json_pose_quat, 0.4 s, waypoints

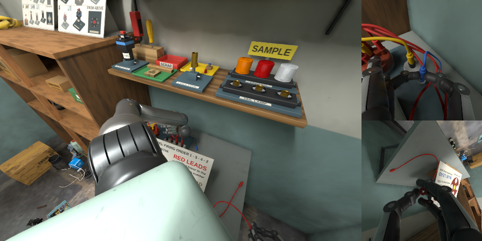R 361 -2 198, 5 74 -67, -99 14 8, 9, tips 0 -12 145, 23 -2 145, 0 15 147, -23 -3 144. L 371 692 114, 6 81 -59, 99 -10 -4, 6, tips 0 14 130, 23 -88 141, 0 -10 132, -23 -78 145. Base. Head 61 43. Camera 92 71 811, 35 64 -68, 88 -48 0
{"right": {"position": [0.361, -0.002, 0.198], "rotation": [0.284, -0.584, 0.701, 0.294], "gripper": 0.009, "thumb": [0.000, -0.012, 0.145], "index": [0.023, -0.002, 0.145], "middle": [0.000, 0.015, 0.147], "ring": [-0.023, -0.003, 0.144]}, "left": {"position": [0.371, 0.692, 0.114], "rotation": [0.315, -0.668, -0.590, -0.326], "gripper": 0.006, "thumb": [0.000, 0.014, 0.130], "index": [0.023, -0.088, 0.141], "middle": [0.000, -0.010, 0.132], "ring": [-0.023, -0.078, 0.145]}, "base": [0.000, 0.000, 0.000], "head": [1.067, 0.752]}

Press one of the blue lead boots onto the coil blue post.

{"right": {"gripper": 0.000, "thumb": [0.000, -0.003, 0.141], "index": [0.023, -0.001, 0.145], "middle": [0.000, 0.001, 0.142]}, "left": {"position": [0.369, 0.690, 0.094], "rotation": [0.310, -0.672, -0.590, -0.323], "gripper": 0.000, "thumb": [0.000, -0.005, 0.117], "index": [0.023, -0.089, 0.141], "middle": [0.000, 0.019, 0.110], "ring": [-0.023, -0.077, 0.145]}, "head": [1.065, 0.751]}
